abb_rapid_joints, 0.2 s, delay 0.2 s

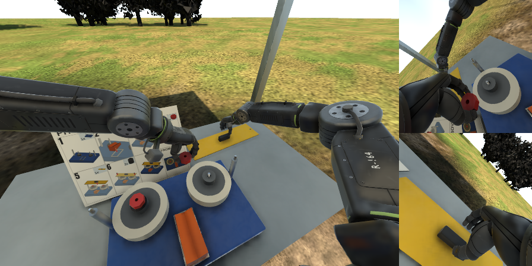R joints 100 38 -123 73 94 -30 19, 667 -228 64, 0 0 -100, 95 32 0, 44, tips 13 11 104, 18 68 105, 4 68 105, -10 68 103, -23 70 91. L joints 126 35 -112 126 98 -40 27, 392 -5 227, 0 1 -100, -43 90 1, 30, tips 13 -16 104, 20 -59 105, 6 -59 105, -8 -35 47, -18 -35 43. Torso joints 644. Base. Camera 138 -12 542, 74 -10 -66, -13 -99 0
T_ROB_R: MoveAbsJ [99.6,37.8,-123.4,72.8,94.1,-30.4,19.1], vmax, fine, tool0;
T_ROB_R: g_MoveTo 44.2;
T_ROB_R: Set_thumb [12.6,11.0,104.2];
T_ROB_R: Set_index [17.8,67.9,105.3];
T_ROB_R: Set_middle [3.6,67.9,105.2];
T_ROB_R: Set_ring [-10.0,68.3,102.5];
T_ROB_R: Set_little [-23.0,70.0,91.4];
T_ROB_L: MoveAbsJ [126.4,34.8,-111.9,126.0,97.9,-40.0,26.7], vmax, fine, tool0;
T_ROB_L: g_MoveTo 29.9;
T_ROB_L: Set_thumb [12.8,-16.3,104.3];
T_ROB_L: Set_index [20.1,-58.7,105.1];
T_ROB_L: Set_middle [5.7,-58.9,105.1];
T_ROB_L: Set_ring [-8.1,-35.1,47.2];
T_ROB_L: Set_little [-18.2,-34.8,43.3];
Set_torso [643.7];
Set_base [0.0,0.0,0.0];

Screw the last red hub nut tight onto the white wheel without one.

T_ROB_R: MoveAbsJ [99.6,37.8,-123.4,72.8,94.0,-30.4,19.2], vmax, fine, tool0;
T_ROB_R: g_MoveTo 44.6;
T_ROB_R: Set_thumb [12.7,10.7,104.2];
T_ROB_R: Set_middle [3.6,68.0,105.2];
T_ROB_R: Set_ring [-10.0,68.1,102.5];
T_ROB_L: MoveAbsJ [123.2,21.4,-111.8,124.3,88.4,-34.4,38.4], vmax, fine, tool0;
T_ROB_L: g_MoveTo 15.4;
T_ROB_L: Set_thumb [13.7,-34.1,100.3];
T_ROB_L: Set_index [18.9,-49.6,103.1];
T_ROB_L: Set_middle [5.1,-49.6,102.2];
T_ROB_L: Set_ring [-8.2,-34.8,47.3];
T_ROB_L: Set_little [-17.7,-34.0,43.9];
Set_base [-0.1,0.0,0.0];
